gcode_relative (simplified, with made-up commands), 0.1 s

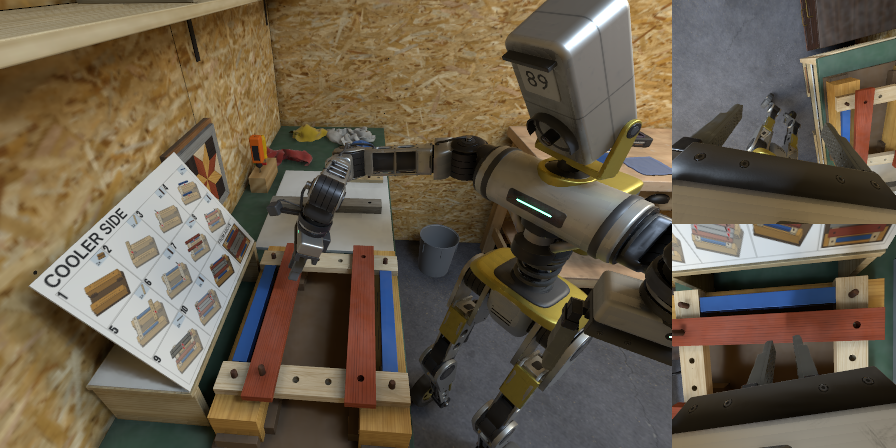R 530 -247 206, 34 -16 -93, -44 -90 -1, 26. L 388 264 389, 0 0 -100, 46 -89 0, 110. Base. Camera 729 268 737, -41 -69 -60, -85 52 -1

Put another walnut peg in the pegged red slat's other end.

T1 G91 G1 X-17.8 Y-17.3 Z-1.2 A0.3 B0.0 C-1.8 S25.5
